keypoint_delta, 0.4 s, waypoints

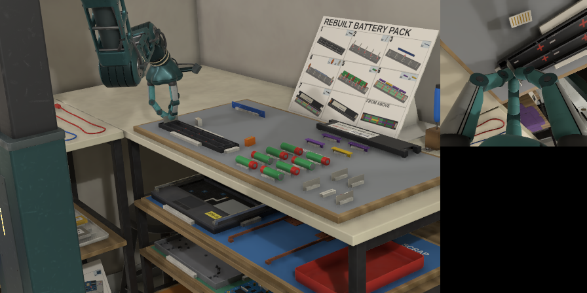R -177 543 1925, 4 100 -1, -45 1 -89, 1, tips 0 -8 152, 9 5 153, -7 4 151. Base. Camera 594, -2 32 95, 100 6 0

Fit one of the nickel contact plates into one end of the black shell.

R500504500498500496502500504t500503498i495496497m502499499 B500500500
